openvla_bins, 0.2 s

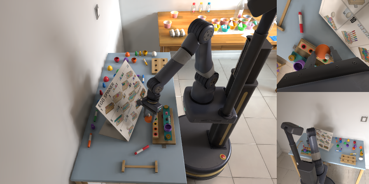R 62 151 1081, -11 82 56, -72 -45 53, 48. Base. Camera 957, -5 -71 -70

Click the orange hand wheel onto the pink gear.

132 126 129 128 128 128 89 128 128 128
